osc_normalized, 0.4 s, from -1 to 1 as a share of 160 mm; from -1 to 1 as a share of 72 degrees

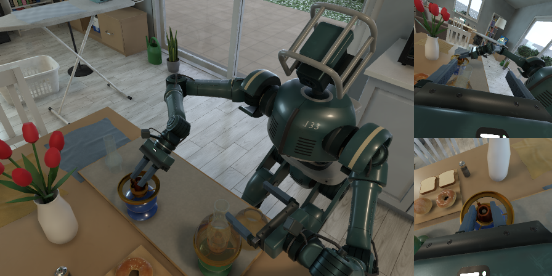R 582 -223 163, 79 2 -61, 2 -100 0, 32. L 485 139 331, -3 -100 -7, -98 2 17, 110. Base. Camera 857 386 880, -52 -56 -64, -76 65 4

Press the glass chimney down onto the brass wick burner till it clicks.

[-0.082, -0.164, 0.183, 0.001, -0.007, -0.039, 0.42, 0.000, 0.000, 0.000, 0.000, 0.000, 0.000, -1.00, 0.000, 0.000, 0.000]
